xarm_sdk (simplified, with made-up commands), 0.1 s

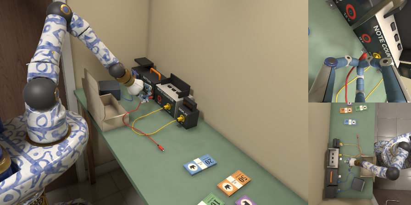R 590 -59 80, 60 -30 -74, -5 -94 34, 0, tips 0 -10 133, 5 2 130, -7 6 134. Base. Camera -314 -730 745, 70 49 -52, 60 -80 6
arm.set_servo_cartesian([589.6, -59.3, 79.6, 155.5, -35.1, 11.7])
arm.set_gripper_position(2)
arm.move_thumb(0.0, -9.5, 133.4)
arm.move_index(4.8, 2.5, 130.4)
arm.move_middle(-7.3, 6.1, 134.2)
base.move(0.0, 0.0, 0.0)

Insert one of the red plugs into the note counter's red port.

arm.set_servo_cartesian([609.9, -55.6, 53.1, 155.6, -35.2, 11.8])
arm.set_gripper_position(16)
arm.move_thumb(0.0, 4.0, 122.8)
arm.move_index(-8.6, -4.9, 118.8)
arm.move_middle(11.6, -6.8, 116.0)
base.move(-0.1, 0.0, 0.0)
